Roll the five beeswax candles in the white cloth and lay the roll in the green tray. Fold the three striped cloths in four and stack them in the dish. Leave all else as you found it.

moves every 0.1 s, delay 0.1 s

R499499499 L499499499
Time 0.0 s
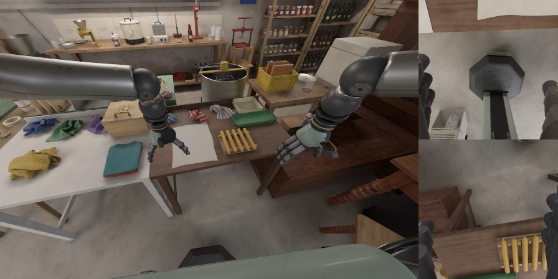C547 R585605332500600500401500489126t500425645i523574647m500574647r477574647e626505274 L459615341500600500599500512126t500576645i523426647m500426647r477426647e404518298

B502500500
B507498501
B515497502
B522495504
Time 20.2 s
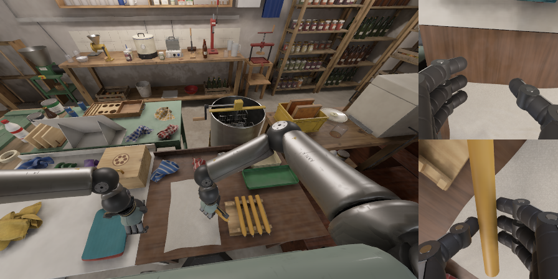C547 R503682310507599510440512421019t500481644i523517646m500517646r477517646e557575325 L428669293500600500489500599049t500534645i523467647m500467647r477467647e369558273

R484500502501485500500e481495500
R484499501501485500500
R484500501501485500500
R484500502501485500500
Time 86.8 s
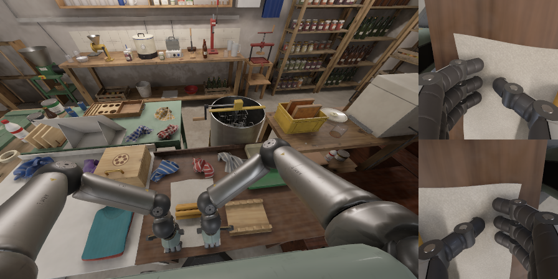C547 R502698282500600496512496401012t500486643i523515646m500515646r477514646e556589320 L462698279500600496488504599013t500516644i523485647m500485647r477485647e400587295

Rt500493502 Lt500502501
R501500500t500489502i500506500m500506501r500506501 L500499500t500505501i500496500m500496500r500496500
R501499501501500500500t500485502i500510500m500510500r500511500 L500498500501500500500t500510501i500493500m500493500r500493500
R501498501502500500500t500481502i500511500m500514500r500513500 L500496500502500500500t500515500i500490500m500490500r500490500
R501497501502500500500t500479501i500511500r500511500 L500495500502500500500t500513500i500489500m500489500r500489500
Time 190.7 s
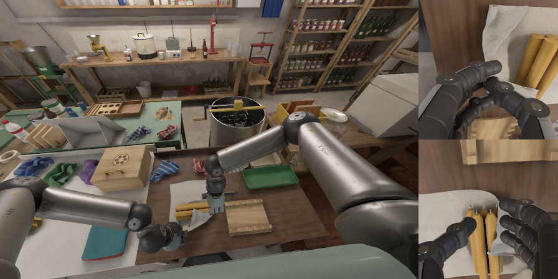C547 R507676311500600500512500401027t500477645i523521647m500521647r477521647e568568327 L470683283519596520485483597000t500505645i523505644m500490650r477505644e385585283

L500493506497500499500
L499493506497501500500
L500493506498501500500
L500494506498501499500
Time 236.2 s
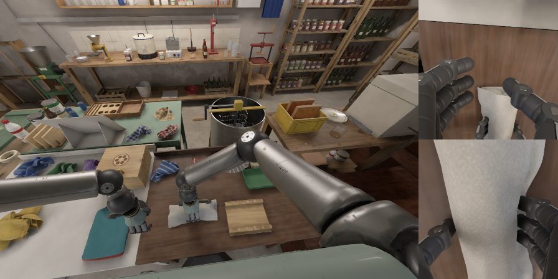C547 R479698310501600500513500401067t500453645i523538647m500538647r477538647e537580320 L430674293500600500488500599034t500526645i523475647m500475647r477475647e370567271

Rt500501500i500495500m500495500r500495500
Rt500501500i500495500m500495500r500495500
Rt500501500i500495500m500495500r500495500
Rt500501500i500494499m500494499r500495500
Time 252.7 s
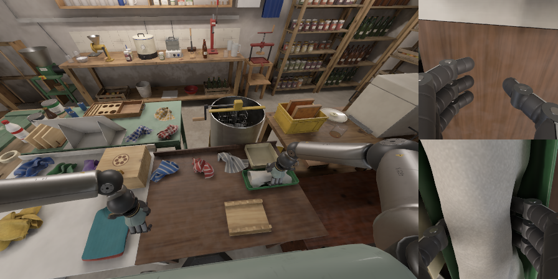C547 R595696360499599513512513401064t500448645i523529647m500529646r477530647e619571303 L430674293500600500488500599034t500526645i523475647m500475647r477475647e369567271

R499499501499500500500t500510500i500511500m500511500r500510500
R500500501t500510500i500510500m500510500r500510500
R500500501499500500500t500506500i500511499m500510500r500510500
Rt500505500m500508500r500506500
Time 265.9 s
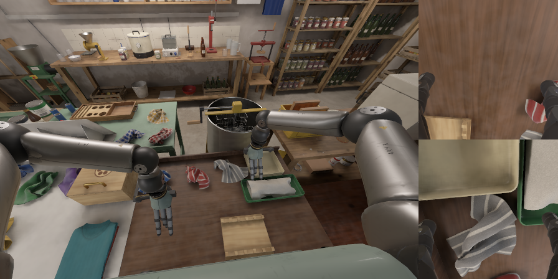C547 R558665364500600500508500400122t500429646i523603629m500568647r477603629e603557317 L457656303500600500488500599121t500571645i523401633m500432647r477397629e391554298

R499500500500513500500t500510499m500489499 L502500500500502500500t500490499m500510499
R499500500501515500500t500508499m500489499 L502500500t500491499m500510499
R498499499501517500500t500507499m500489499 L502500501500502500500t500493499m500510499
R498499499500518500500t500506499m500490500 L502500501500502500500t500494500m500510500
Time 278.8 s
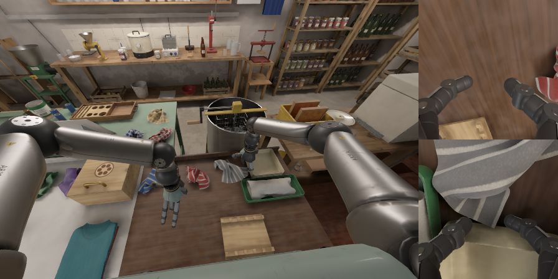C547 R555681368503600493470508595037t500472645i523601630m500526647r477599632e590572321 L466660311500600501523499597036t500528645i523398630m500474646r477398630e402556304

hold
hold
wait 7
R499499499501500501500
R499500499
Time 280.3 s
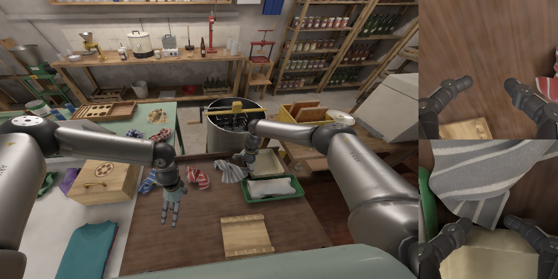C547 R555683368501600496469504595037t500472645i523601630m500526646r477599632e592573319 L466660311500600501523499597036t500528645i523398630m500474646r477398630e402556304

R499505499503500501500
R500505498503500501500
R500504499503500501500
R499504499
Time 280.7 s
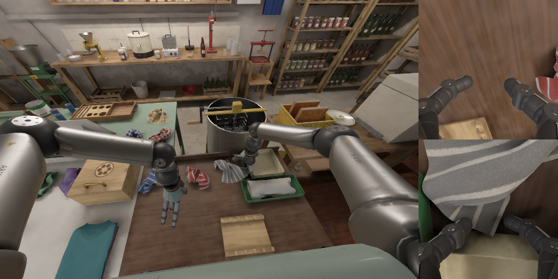C547 R555686368500600500469500595037t500472645i523601630m500526646r477599632e594574318 L466660311500600501523499597036t500528645i523398630m500474646r477398630e402556304

R499503499502500500500
R499502498 L500500499
hold
hold
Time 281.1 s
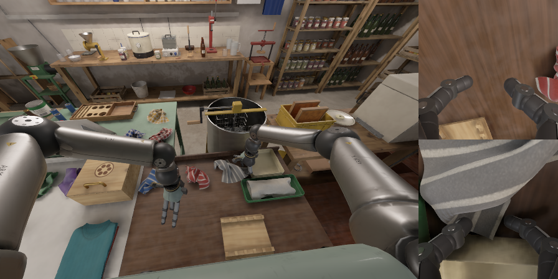C547 R555687368500600502469498595037t500472645i523601630m500526646r477599632e594575318 L467660311500600501523499597036t500528645i523398630m500474646r477398630e402556304

hold
R500499499
R500501499
R500502499
R500502499
R499502499
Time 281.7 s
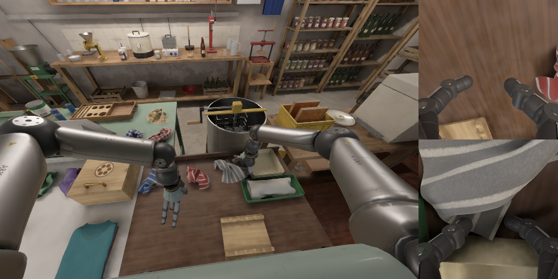C547 R555688368500600502469498595037t500472645i523601630m500526646r477599632e594575318 L467660311500600501523499597036t500528645i523398630m500474646r477398630e402556304

Rt500500501
hold
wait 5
Rt500501500i500501499m500499500r500503497
R500501497501500501500t500505499i500500499m500494499r500502498
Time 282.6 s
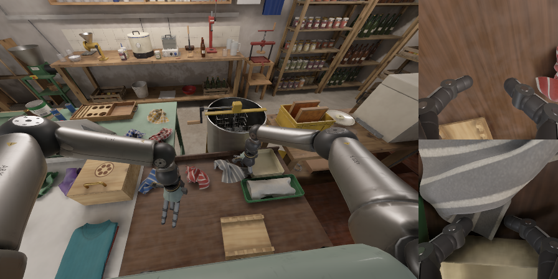C547 R555688369500600501469499595036t500472645i523601630m500526646r477599632e594575318 L467660311500600501523499597036t500528645i523398630m500474646r477398630e402556304

Rt500502500i500501499m500499500r500504497
R500501497t500501500i500502498m500499500
R500501497t500505499i500502498m500494499r500503497
R500502497t500509498i500499501m500487496r500498502
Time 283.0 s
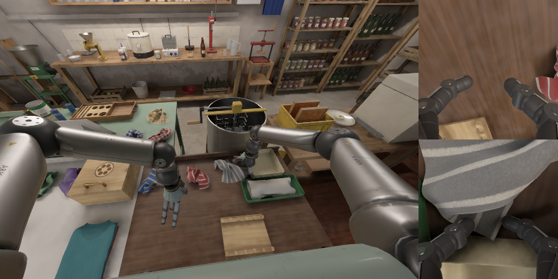C547 R555688368499600502469498595030t500475644i523599632m500523646r477602630e595575317 L467660311500600501523499597036t500528645i523398630m500474646r477398630e402556304

R500501497t500510497i500495504m500484495r500494505
R500501497t500510498i500494505m500487496r500494505
Rt500508499i500493505m500491498r500494505
R500500498t500506499m500494499r500494505
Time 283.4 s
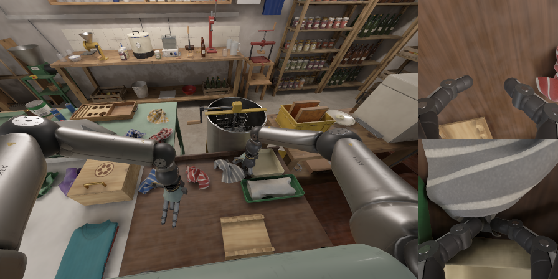C547 R555688367499600502469498595005t500485642i523593637m500508642r477596635e596576317 L467660311500600501523499597036t500528645i523398630m500474646r477398630e402556304

R500501497t500506499i500496503m500495499r500493505
R500501497i500495503m500496500
R500501497t500505499m500495498
R501502496t500505499i500498501m500494498r500496502
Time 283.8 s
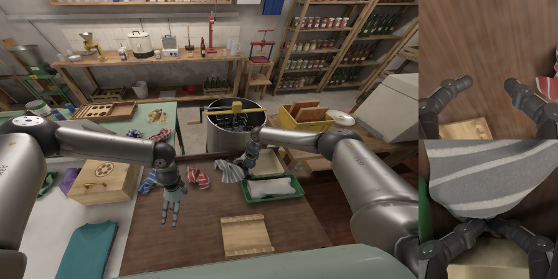C547 R556688366499600502469497595000t500489642i523587641m500507643r477589640e596576317 L467660311500600501523499597036t500528645i523398630m500474646r477398630e402556304

Rt500504500i500497501m500495499r500496502
Rt500500501i500497502m500500501r500496502
Rt500498502i500496502m500503502r500496502
Ri500498501m500504503
Rt500497502i500502498m500504503r500501499
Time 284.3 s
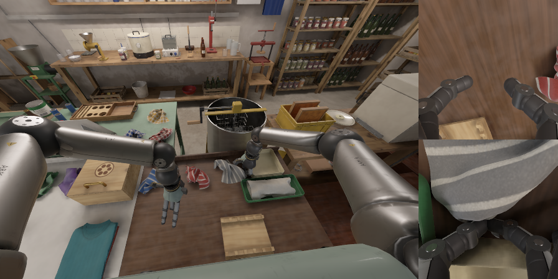C547 R556688366499600502469497595000t500490642i523583643m500506643r477584642e597576317 L467660311500600501523499597036t500528645i523398630m500474646r477398630e402556304

Rt500497502i500506496m500505503r500505497
Ri500508495r500508495
Rt500497502i500509495r500509494
Ri500508495m500505503r500508495
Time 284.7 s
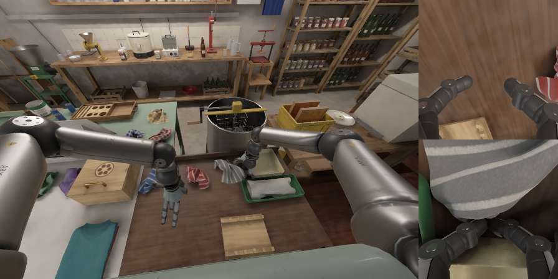C547 R556688366499600502469497595000t500490643i523591638m500506643r477590639e597576317 L467660311500600501523499597036t500528645i523398630m500474646r477398630e402556304

R500499499i500506495m500506503r500507495
R500500499i500506495r500506496
R500500499m500504502r500504497
R500498499i500507494r500503497
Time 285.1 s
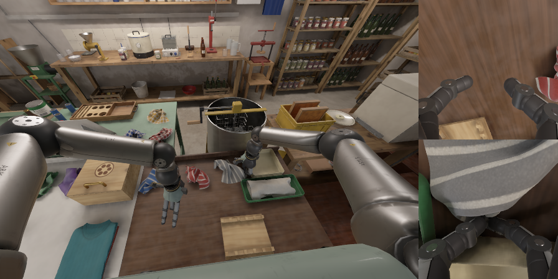C547 R556688366499600502469498595002t500488644i523596635m500508645r477598633e597575317 L467660311500600501523499597036t500528645i523398630m500474646r477398630e402556304

R500495499r500502498
R500492499
R500491499t500497501i500507494m500504501r500504497
R500491499t500496501m500505501
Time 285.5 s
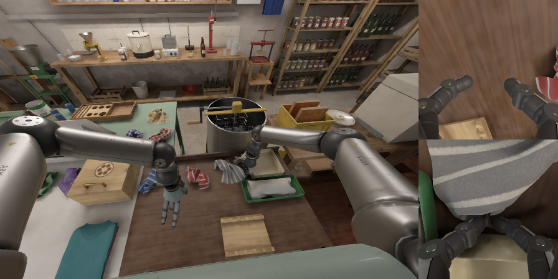C547 R556685366499600502469497595007t500487644i523598633m500511646r477600631e598574316 L467660311500600501523499597036t500528645i523398630m500474646r477398630e402556304

R500491500t500496500i500504496
R500491500t500493500i500502498m500506500
R500492500t500491500m500508500
R501492500t500490500m500510500
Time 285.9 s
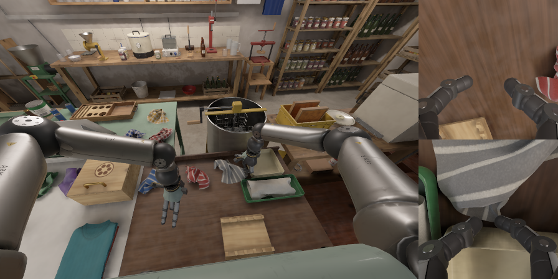C547 R556682366499600502469498595019t500481645i523602629m500517647r477603629e599572316 L467660311500600501523499597036t500528645i523398630m500474646r477398630e402556304

R501492500
R500493500
R500494500
R500495500
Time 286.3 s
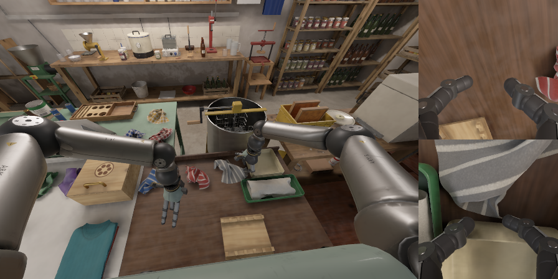C547 R557679367499600502469498595033t500474645i523603629m500525647r477603629e600571316 L467660311500600501523499597036t500528645i523398630m500474646r477398630e402556304

R500497499
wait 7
R499499499
hold
hold
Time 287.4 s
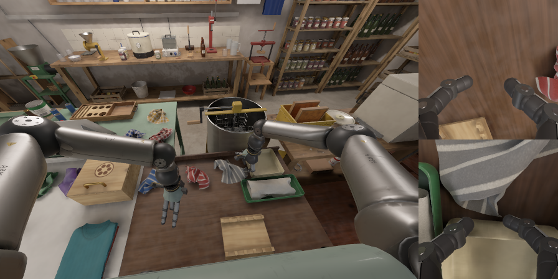C547 R556679367499600502469498595034t500474645i523603629m500525647r477603629e600571316 L467660311500600501523499597036t500528645i523398630m500474646r477398630e402556304

hold
R498495498500501499500
R497491498499501499500
R496486498499501500500
R494482497499502500500
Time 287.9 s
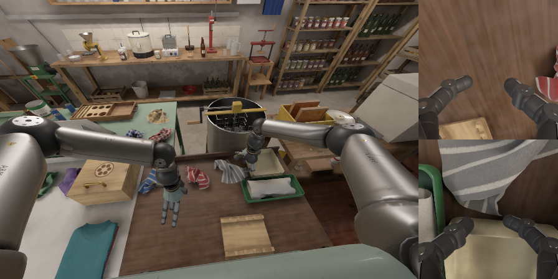C547 R555676366500600501470499595034t500474645i523603629m500525647r477603629e600569317 L467660311500600501523499597036t500528645i523398630m500474646r477398630e402556304

R492479495499503499500
R488478494499504499500
R482484493499504500500e491493506
R477492491500503500500
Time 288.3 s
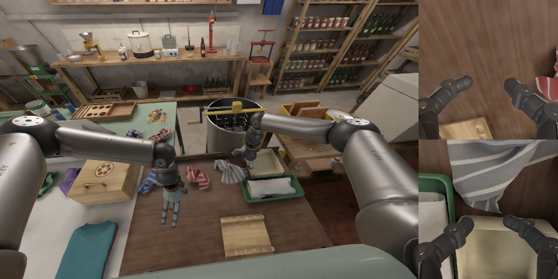C547 R550668364500600500476500597034t500474645i523603629m500525647r477603629e599566318 L467660311500600501523499597036t500528645i523398630m500474646r477398630e402556304

R475497490500502500500
R475498490500503500500
R475498490500503500500
R475498490500502500500
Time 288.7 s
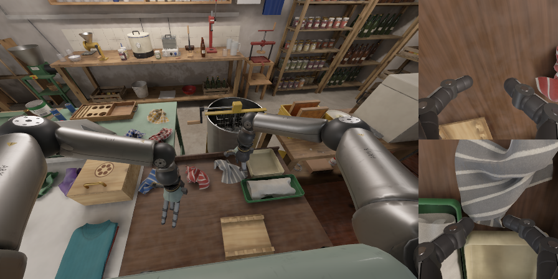C547 R540667360500600500480500598034t500474645i523603629m500525647r477603629e594567320 L467660311500600501523499597036t500528645i523398630m500474646r477398630e402556304

R478498490500502500500
R481498492500502500500
R486499494500502500500
R490499496 L500499499
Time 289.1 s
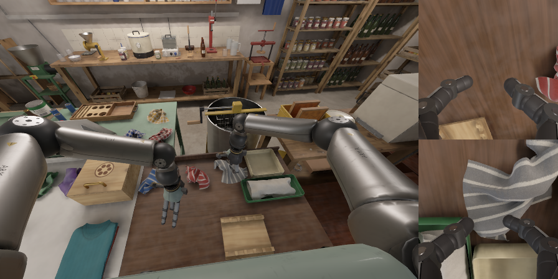C547 R532666357501600500483500598034t500474645i523603629m500525647r477603629e589569321 L467660311500600501523499597036t500528645i523398630m500474646r477398630e402556304

R495499497
hold
hold
hold
Rt500497501i500498501m500502500r500499501
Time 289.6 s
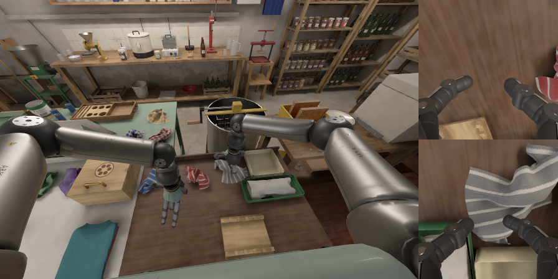C547 R530666357500600500483500599034t500474645i523603629m500525647r477603629e588569322 L467660311500600501523499597036t500528645i523398630m500474646r477398630e402556304

Rt500485504i500492506m500514503r500492506
Rt500472505i500482513m500529504r500486511
Rt500459501i500477514m500542500r500480513
Rt500463498i500478513r500479512
Rt500475496m500521496
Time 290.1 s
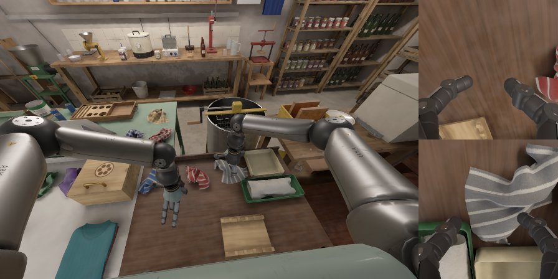C547 R530666357500600500483501599094t500446650i523584642m500557650r477587641e588569322 L467660311500600501523499597036t500528645i523398630m500474646r477398630e402556304

Rt500485496m500512497r500490504
Rt500491496i500497501
Rt500494498m500504499
Rt500497499 Lt500502501i500500499m500497501r500500499
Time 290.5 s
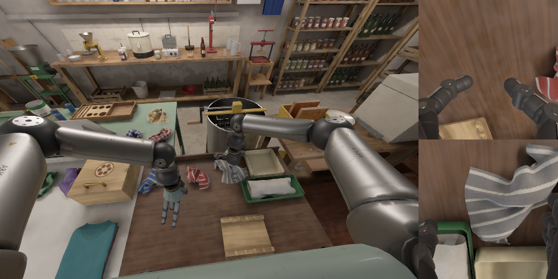C547 R530666357500600500483500599126t500426646i523574647m500574647r477574646e588569322 L467660311500600501523499597036t500528645i523398630m500474646r477398630e402556304

Lt500511504i500505504m500486504r500504504
Lt500527504i500514510m500474503r500514510
Lt500542501i500521513m500462501r500522513
Lt500537498i500516509m500464497
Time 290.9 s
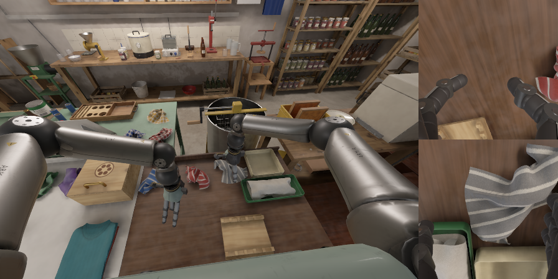C547 R530666357500600500483500599126t500424645i523574647m500574647r477574646e588569322 L467660311500600501523499597066t500542649i523409639m500457650r477407637e402556304

Lt500527496i500509504m500475496r500514507
Li500501500r500508504
Li500500499r500505502
Lt500505498i500498498
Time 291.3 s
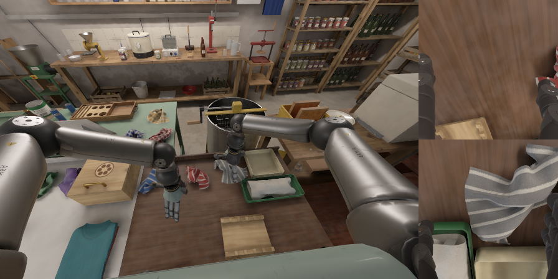C547 R530666357500600500483500599126t500424645i523574647m500574647r477574646e588569322 L467660311500600501523499597126t500573646i523427649m500427647r477424646e402556304

Rt500504500i500497500m500496500r500496500 Lt500499499i500502498m500503500r500505500
R499499499t500507500i500493500m500493500r500493500 L499499499500499500500t500495499i500504497m500507500r500507500
R498499499t500510500i500490500m500490500r500490500 L498499498t500491499i500507497m500510500r500509500
R498500498500501500500t500510500i500489500m500490500r500489500 L497499498500498500500t500490499i500506497m500511500r500510500
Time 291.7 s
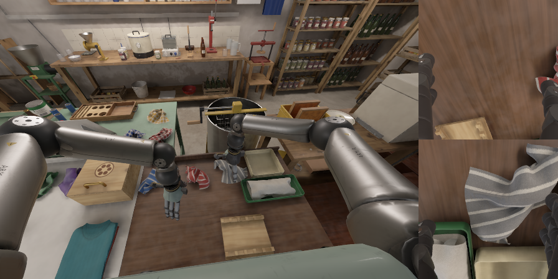C547 R530666357500600500483500599122t500429646i523569647m500569647r477569647e588569322 L466660311500600500522500598121t500571646i523433649m500432647r477431647e401556304

R497500498t500509500i500489500m500489500r500489500 L497500498500497500500t500490500i500506499m500511500r500511500
R497500498t500507500i500489500m500489500r500489500 L497500498500497500500t500492500i500508500m500511500r500511500
R497501498t500506499i500489500m500489500r500489500 L497499498500498500500t500493500i500510500m500511500r500511500
R497501498500501500500t500506499i500489500m500489500r500488500e495498502 L496499498500497500500t500494500i500511500m500511500r500511500
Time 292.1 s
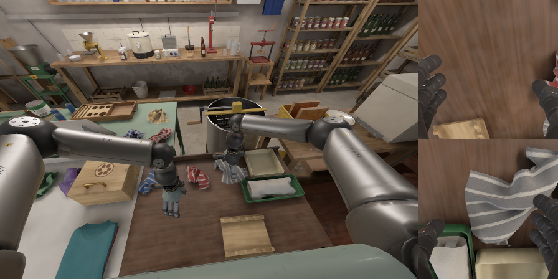C547 R529667356500600499484501599100t500439646i523556647m500556647r477555647e587569322 L465660310500600500518500598098t500560646i523441647m500445647r477444647e400556303

R497501498t500507499i500489500m500489500r500488500 L496499498500497500500t500494500i500510500m500511500r500511500
R496500498501501500500t500508500i500489500m500489500r500488500 L496500497500497500500t500493500i500510500m500511500r500511500
R496500497t500509500i500489500m500488500r500489500 L496500497500497500500t500492500i500511500m500511500r500511500
R496500497t500510500i500488500m500488500r500488500 L497499498500497500500t500491500i500511500m500512500r500512500
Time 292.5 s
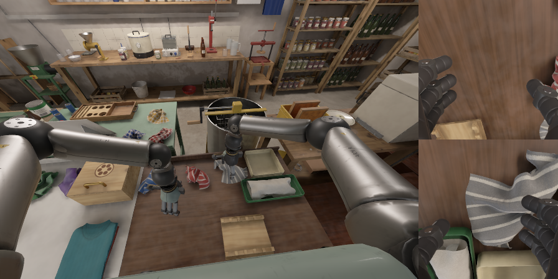C547 R527668356501600500485500599080t500446645i523543647m500543647r477542647e586569322 L463660310500600500514500599079t500554646i523453647m500458647r477457647e398556302

R497501498500501500500t500510500i500488500m500488500r500488500 L497499498500497500500t500490500i500511500m500512500r500512500
R497501498t500510500i500490500m500494500r500495500 L497499498500497500500t500490500i500511500m500505500r500511500
R497501498t500510500i500495500m500495500r500495500 L496499498500497500500t500490500i500511500m500505500r500505500
R498502498t500510500i500496500m500496500r500497500 L496499498500497500500t500491500i500506500m500504500r500504500
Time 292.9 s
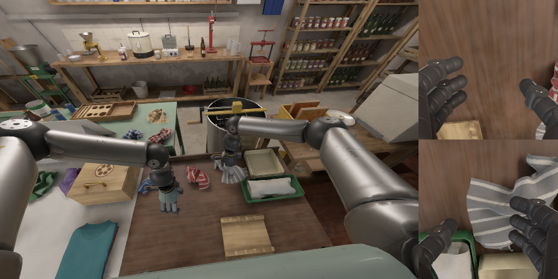C547 R526668355501600500486500599058t500456645i523531647m500532647r477531647e585570323 L462660309500600500509500600058t500544646i523466647m500468647r477469647e397556301

R498502498t500511500 L496500498500497500500t500490499i500504499
R498502498500501500500t500501500m500499500 L497500497500497500500t500489499
R498502498t500504499i500497499m500496499r500496499 L497499497500497500500t500497499i500503499m500503499r500502499
R498502498i500500499m500499500r500499500 L497499498500497500500t500499500i500501500m500500499r500500499
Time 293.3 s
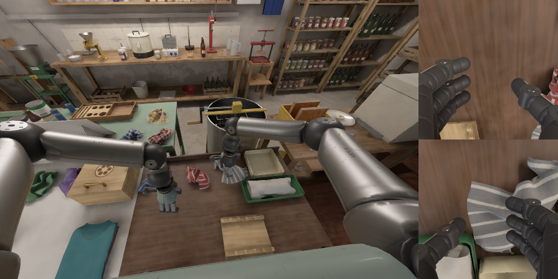C547 R525669355501600500487500599047t500464645i523528647m500529647r477529647e584570323 L460660309500600500505500600044t500534645i523472646m500472647r477472647e395557300

R498501498t500506500 L496499498500497500500t500498500
R497501498t500505500i500501500r500501500 L496499498500497500500m500500501r500501500
R497502498501501500500t500503500i500499500m500499500r500499500 L497500498500497500500t500493499i500502500m500503500r500503500
R498502498t500506499i500497500m500496499r500497499 L497500498500497500500t500498500i500499500m500500501r500500501
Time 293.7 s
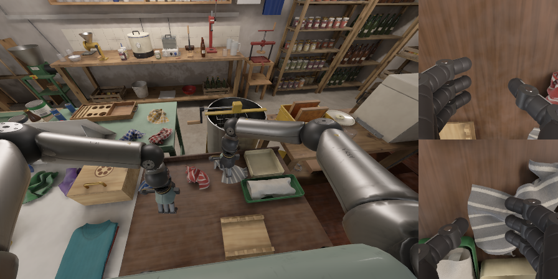C547 R524670355501600500487500599042t500469645i523528646m500528647r477527647e583571323 L459660308500600500500500600042t500532645i523472646m500472647r477472646e394557299

R498502498t500501500i500500501m500500499r500501500 L497499498500497500500t500497500i500501500m500501500r500501500
R498502498m500501500 L496499498500497500500t500500501i500499500m500498500r500498500
R499502498i500502500 L496499497500497500500
R500503499r500501500 L496499497500497500500
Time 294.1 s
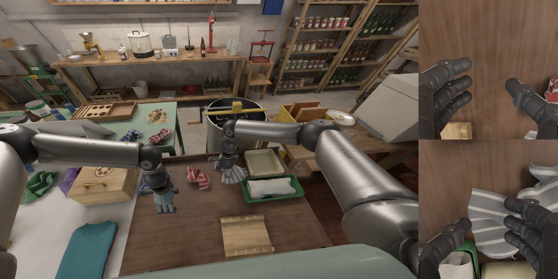C547 R523672354501600500488500599039t500471645i523527647m500527646r477527646e582572323 L457660308501600500495500600039t500530645i523473646m500473647r477473646e392557298

R500503499 L497499498500497501500
R500503498 L497500498500497501500
R500503498 L497500498500498500500t500500499
R500502499 L497499498500498500500
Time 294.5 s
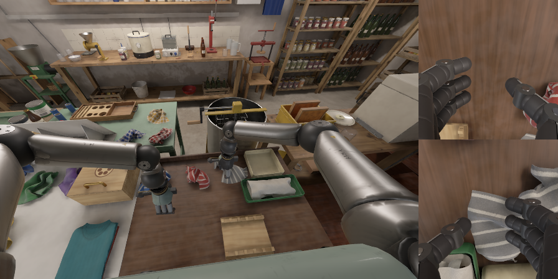C547 R523674354501600500488500599040t500470645i523528646m500528647r477528646e582573323 L456660307500600500491500600040t500530645i523472646m500472647r477472646e391557297

R500501499 L498499498500498500500
R500501498 L499499498500498500500
hold
L500499499
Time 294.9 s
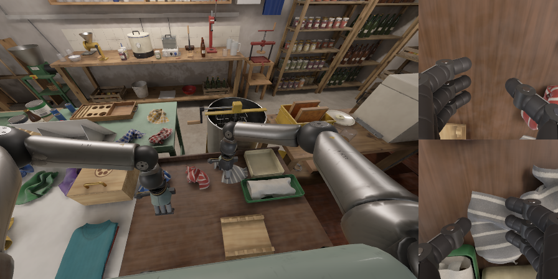C547 R522674354501600500488500599040t500470645i523528646m500528647r477528646e582574323 L455660307500600499488501599040t500530645i523472646m500472647r477472646e390557296

hold
hold
R500501499500501500500t500501500m500499500
R500502499500503501500t500505499i500498500m500498500r500498500 L500500499
R501504498500504501500t500501500i500500501m500499500r500499500
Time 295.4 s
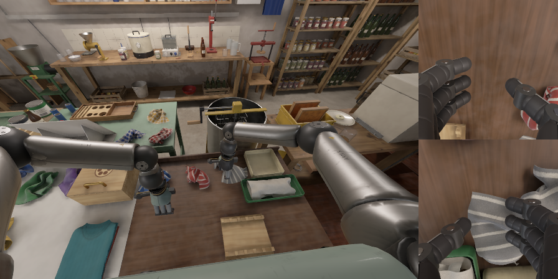C547 R522675354500600500490500599039t500471645i523528646m500527647r477528646e582574322 L455660307500600499488501599040t500530645i523472646m500472647r477472646e390557296

R501505497500505500500t500504499i500498500m500498500r500498500
R501507497500507500500t500499500i500499500m500501500r500499500
R501508497500507500500i500499500m500501500r500500501 L500499499
R501508497499507500500m500501500r500501500
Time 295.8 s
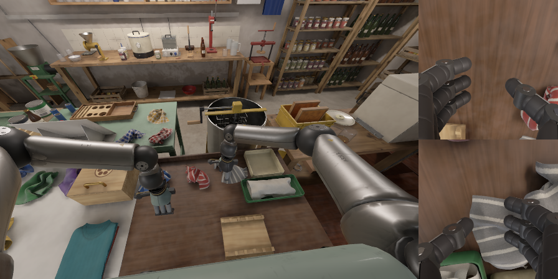C547 R523679353500600500499500600036t500473644i523527647m500527647r477526647e582577322 L455660307500600499488501599040t500530645i523472646m500472647r477472646e390557296

R500508497499508500500
R500508497500508500500
R500509496500507500500
R500508497500505500500
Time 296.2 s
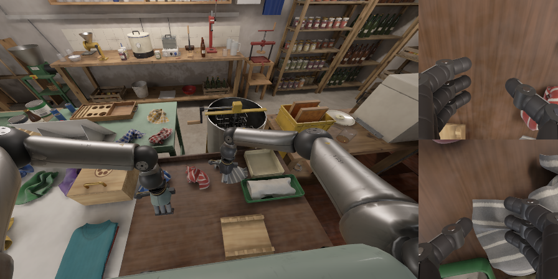C547 R523683352500600498511502599038t500472644i523527647m500527647r477527646e581580321 L455660307500600499488501599040t500530645i523472646m500472647r477472646e390557296

R500508498500504500500
R500508498
R501506499
R501504499
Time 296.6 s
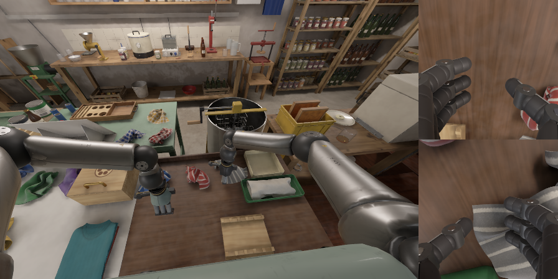C547 R523686352500600498515502599038t500472644i523527647m500527647r477527646e580582320 L455660307500600499488501599040t500530645i523472646m500472647r477472646e390557296

R500503499
R500501499
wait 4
R501499499
hold
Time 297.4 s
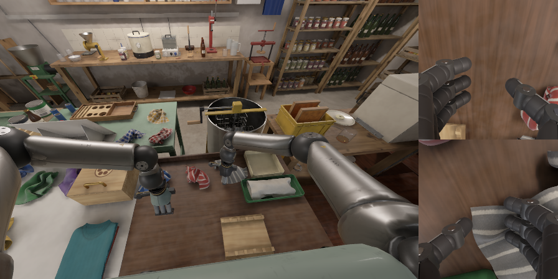C547 R523687352500600498515502599038t500472644i523527647m500527647r477527646e580582320 L455660307500600499488501599040t500530645i523472646m500472647r477472646e390557296

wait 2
R500500499
R501502499
R501503499
R501503499
